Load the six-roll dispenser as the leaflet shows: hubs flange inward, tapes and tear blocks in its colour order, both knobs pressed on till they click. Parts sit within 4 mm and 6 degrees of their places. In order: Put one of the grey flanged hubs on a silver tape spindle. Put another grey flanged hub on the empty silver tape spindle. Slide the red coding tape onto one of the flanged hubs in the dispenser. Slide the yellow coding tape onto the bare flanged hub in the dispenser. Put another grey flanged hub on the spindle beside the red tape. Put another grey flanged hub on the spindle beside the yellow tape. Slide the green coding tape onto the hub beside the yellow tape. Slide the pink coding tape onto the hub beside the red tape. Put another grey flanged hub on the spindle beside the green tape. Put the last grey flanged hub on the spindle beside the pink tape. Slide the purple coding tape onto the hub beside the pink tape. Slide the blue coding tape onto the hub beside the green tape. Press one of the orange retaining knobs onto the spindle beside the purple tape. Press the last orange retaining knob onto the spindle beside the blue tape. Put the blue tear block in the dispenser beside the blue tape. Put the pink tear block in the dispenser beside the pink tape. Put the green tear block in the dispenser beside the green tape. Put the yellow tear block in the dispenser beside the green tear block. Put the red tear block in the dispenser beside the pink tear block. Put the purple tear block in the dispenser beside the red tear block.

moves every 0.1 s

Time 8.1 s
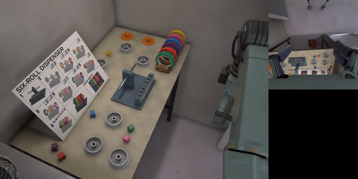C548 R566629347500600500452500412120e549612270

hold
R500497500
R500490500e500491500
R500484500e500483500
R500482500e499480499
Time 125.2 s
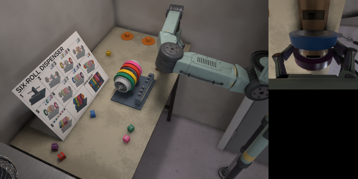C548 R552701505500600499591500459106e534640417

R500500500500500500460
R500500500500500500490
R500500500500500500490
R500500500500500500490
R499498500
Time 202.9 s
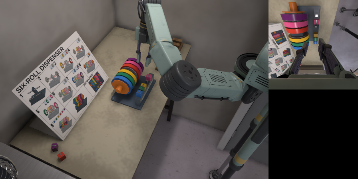C548 R507659437491598481591500459033e530615361

B521533501
B518528500
B514521500
B508513500
hold
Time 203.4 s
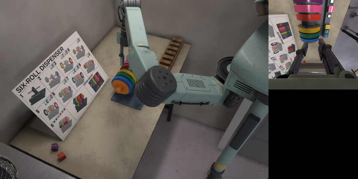C548 R491659433492598481591500459033e514616357

hold
hold
hold
hold
hold
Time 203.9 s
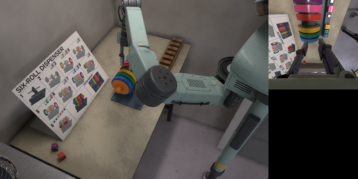C548 R491659432491598481591500459033e515615357

hold
R490505488501495500511
R480510474502490500500
R473513464503487500500
R469514459503485501500
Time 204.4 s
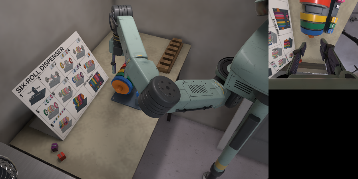C548 R483663421494598483596501473044e517619350

R468516458503484501500
R467516457503483501500
R467516457503483501500
R467515457503483501500
R467516458503483501500
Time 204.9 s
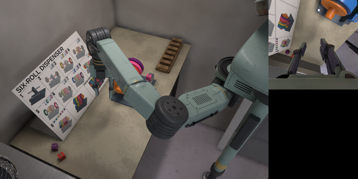C548 R466671399498599488600503503044e521626337

R467516457503483501500
R467516457503483501500
R468515458502483501500
R467515458502483501500
R466516458503483501500
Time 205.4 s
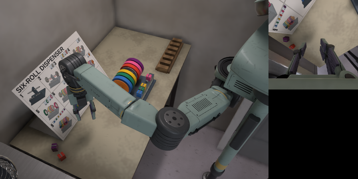C548 R448680376500600493594502535044e523632332

R467516459503483501500
R468516459503483501500
R466515458502483502500
R468515460502485502500
R471514464502486501500
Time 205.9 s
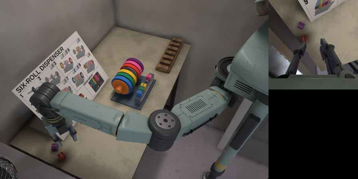C548 R433687356501600498581500559044e519639335

R476514470502489501500
R484516483501493501500
R492518493
R497513499499499501500
hold
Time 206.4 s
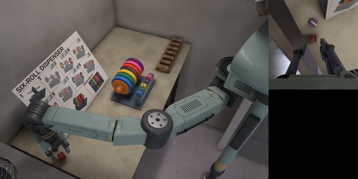C548 R426696347501600500573499568044e515644339

hold
R500499501
R500501501
R501509501
R501517501
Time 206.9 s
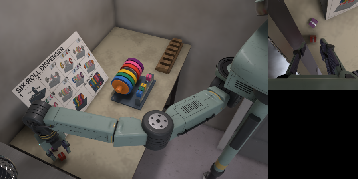C548 R426698347500600500573500568044e515644338

R501519501
R500518501500500501500
R500516500
R500514500
R500508500
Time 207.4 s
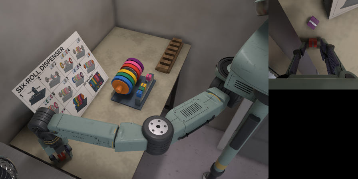C548 R426707348499600500573501568044e516649336

hold
hold
R500500500500500500460
R500500500500500500460
R500500500500500500460
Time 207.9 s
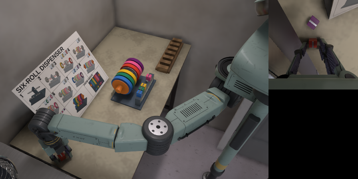C548 R426707348499600500573501568036e516649336

R500500500500500500460
hold
hold
hold
hold
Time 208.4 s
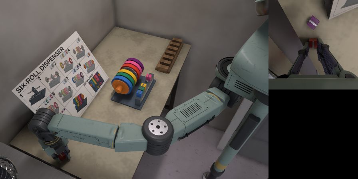C548 R426707348499600500573501568024e516649336

R501494501
R502483501
R507477505500502499500
R516480513500504499500
R526483522500507500500
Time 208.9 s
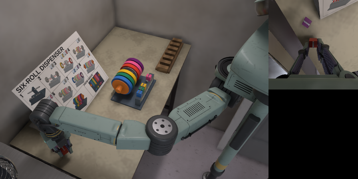C548 R431699351500600499576501565023e518645334

R534484528500509500500
R539483531501510499500
R540483532501510499500
R540483533501510499500
R540484534501511499500
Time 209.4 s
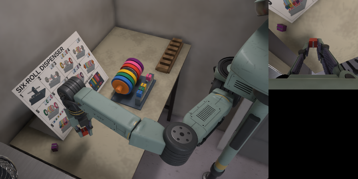C548 R451690368499600500586501551023e529639324

R540485535500512498500
R539487535500513498500
R538488535501514499500e505496497
R538488537501515499500e503498498
R539489537501516499500
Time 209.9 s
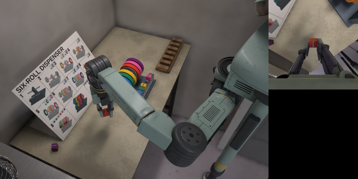C548 R471683386499600500596501528023e533635321

R538491538500516499500
R538492539500517499500
R537492539500518499500
R537493539501518499500
R537493540501518499500
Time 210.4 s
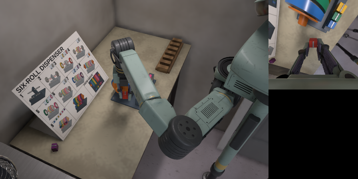C548 R491679406500600500600500496023e530632325

R535495541501517499500
R533497542500517499500
R532499544500516500500
R532501546501516500500
R527502541501514499500
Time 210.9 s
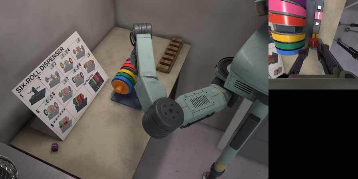C548 R508678429499600499594500467023e519629338

R521503535501511499500
R515507525501507500500
R509513513501504500500
R503513504
R500507501
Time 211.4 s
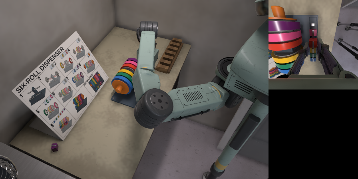C548 R514683438500600500591500458023e513630348

hold
hold
hold
R500505500499500500500
R500511501
R500515502
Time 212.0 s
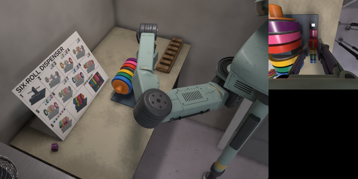C548 R514686438500600499591500458023e512631348

R500514501
R501514500
R501513500
R500508500
hold
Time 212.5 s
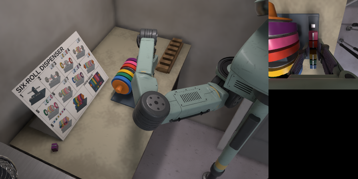C548 R514691438500600500591500458023e511633348

hold
R500501500499500500510
hold
R500501500
hold
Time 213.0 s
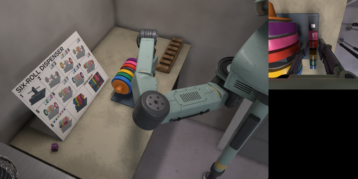C548 R514692438500600499591500458033e511633348

R500492500
R500477500
R497463499500501501500
R493454496500504501500
R487457492499507501500
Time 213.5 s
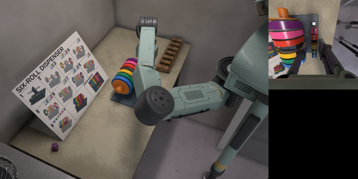C548 R513678438499600499590501456034e513627348

R481466487498509501500
R474480479498510501500
R466494470498512502500
R461504465498512502500e513506476
R458507463498512502500e517500475
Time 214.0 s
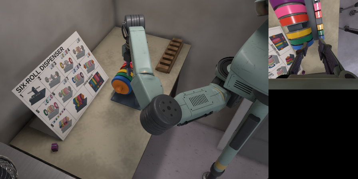C548 R498669425496600497580501440034e518628341

R458507462498513503500e515504478
R458507462498513503500e512509480
R456507461498513503500e514500483
R457507462498513503500e513498486
R458507463498513503500e509505488
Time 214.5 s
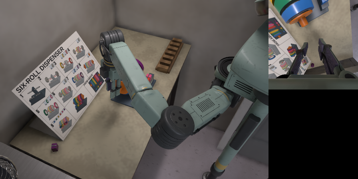C548 R475673405491600496563502422034e525629331

R458507463499513503500
R458508463498513503500
R458508463498512503500
R456510463498512503500
R456512465498512503500
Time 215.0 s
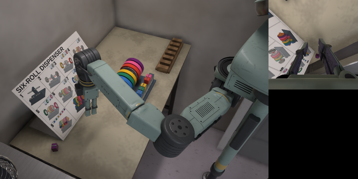C548 R450678383486599496541502409034e526635328

R456514466498513503500
R457516468498512503500
R455518467498512503500
R455519469498512503500
R458518472499511503500
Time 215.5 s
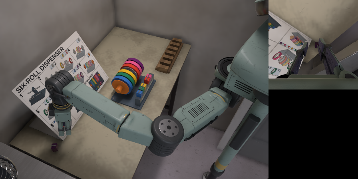C548 R428686366482598497520501402034e521641332

R463518475499510503500
R473518481499507503500
R484521490499504502500
R493518498
hold
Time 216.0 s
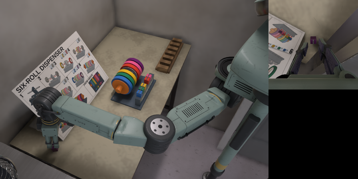C548 R418696360480598498511500401034e516647336

hold
hold
R500500500
R500505500
R501514499
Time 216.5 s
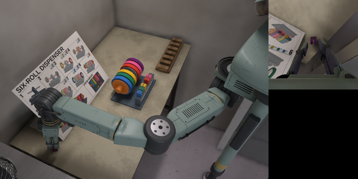C548 R418696360479598498511500401034e516647336

R501520499
R501520499
R500517501500500501500
R500515501
R500511500
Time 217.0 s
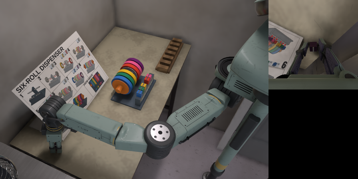C548 R418706360479598498511500401034e517652334

hold
hold
R501500500500500500467
hold
R500500500
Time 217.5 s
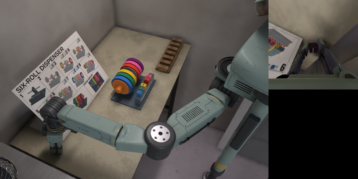C548 R418707359479598498511500401024e517653334

hold
hold
hold
R500498500
R501487501
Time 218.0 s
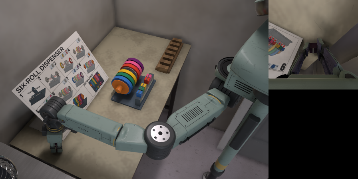C548 R418707359479598498511500401023e517653334

R505475503500499499500
R516470509500497499500
R527472515500496500500
R535472519500494500500
R540471521500493499500e515486486
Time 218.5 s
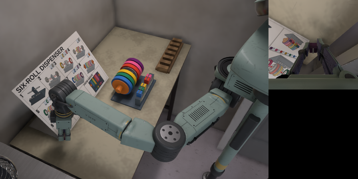C548 R430691366479598496519500402023e522645329

R542470523500493499500
R543471523500493498500
R543470524500492498500
R543472525500492499500
R543475528500491499500
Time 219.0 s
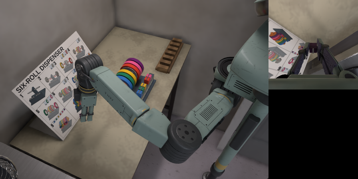C548 R451678377480598493531499405023e530636324

R542478530501491499500
R541482533501490499500
R541485535500489499500
R541489539500488499500
R539493541501487499500
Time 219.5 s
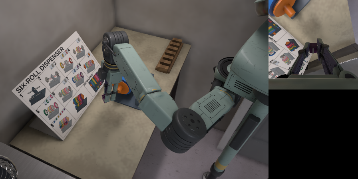C548 R475668397482598489550499413023e531626327

R537498543501487499500
R536501544501486499500
R536504546500486499500
R533505545500486500500e474500531
R534506546501486500500e473503535
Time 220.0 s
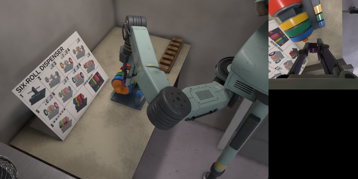C548 R493669420485598485570500429023e522619340

R534507545501486500500
R535508544501486500500
R535509544501487500500
R535512542501488499500e479504544
R535514540501488499500e479510545
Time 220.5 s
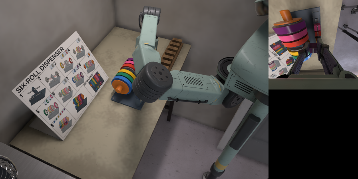C548 R510674441488598482584500446023e512616362

R532514536501489500500
R527513530500490500500
R517515520
R508517509501497499500
R502512502
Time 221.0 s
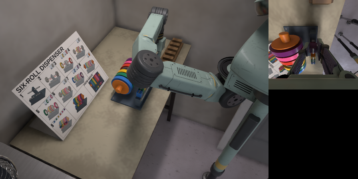C548 R521682454491598481591500458023e508618377

hold
hold
hold
R499506501
R499512501499500500500
R499515501
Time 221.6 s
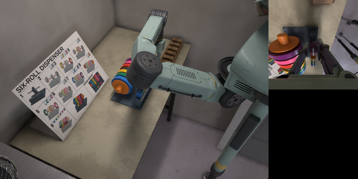C548 R521685454492598481591500458023e507619378

R500514501
R500514500
R499513500
R499508500
R499503500
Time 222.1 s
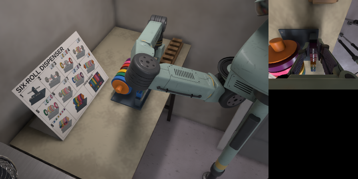C548 R521692454492598481591499458023e506622379

hold
hold
R500501500500500500510
hold
R500501500
hold
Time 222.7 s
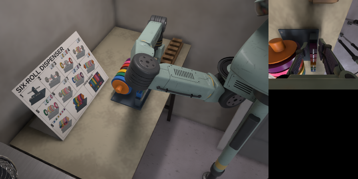C548 R521692454492598480591499458034e505622379

R500492501
R501479504
R504469503
R508465498e502495498
R513464489500500500540e501501492
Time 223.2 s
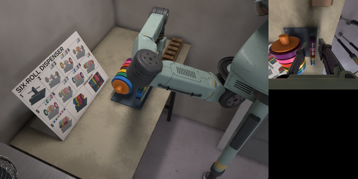C548 R523681455491598481591500458034e507619379

R517461481500500500540e505495485
R517462477500500500540
R515469480499500500540
R510480487499500500536
R505492495
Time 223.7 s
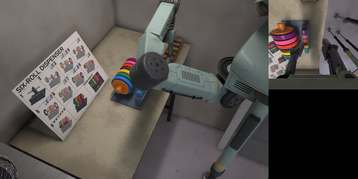C548 R530664446491598481591501458062e511614371

R501498498
hold
R500500500
hold
hold
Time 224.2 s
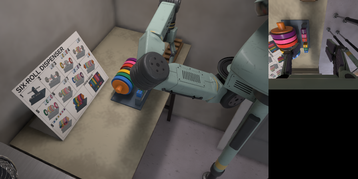C548 R531663446491598481591500458081e511614371

hold
hold
hold
hold
hold
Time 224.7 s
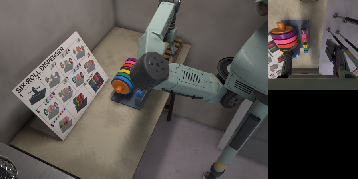C548 R531663446491598481591500458081e511614371

done
